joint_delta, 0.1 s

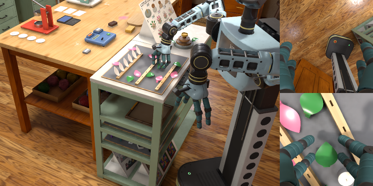R joints 84 121 -109 133 -103 56 -97, 291 -421 908, 24 9 -97, 36 -93 1, 39, tips 19 -28 131, 19 27 131, -19 29 131, -19 -29 131. L joints -15 128 26 99 -53 90 -53, 431 349 1190, 0 0 -100, 24 -97 0, 112, tips 19 66 131, 19 -66 131, -19 -66 131, -19 66 131. Torso joints 737. Base. Camera 855 1163 1918, -22 -78 -59, -97 25 3

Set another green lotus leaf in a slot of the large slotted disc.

R504513531512523529493501t500500500i500500499m500498500r500503500 B500500500
